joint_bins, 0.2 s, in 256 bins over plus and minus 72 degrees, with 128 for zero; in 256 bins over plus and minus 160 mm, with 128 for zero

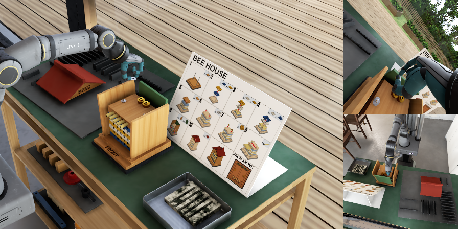R joints 11 23 13 77 -13 44 8, 609 -14 216, -1 -5 -100, 100 -6 0, 7, tips 15 25 91, 16 50 92, 6 38 53. Torso joints 496. Base. Camera -181 -1167 1131, 51 61 -60, 78 -63 1

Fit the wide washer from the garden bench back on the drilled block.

139 124 130 135 137 124 112 0 128 128 128 128 128 128 128 128 128 128 128 128 128
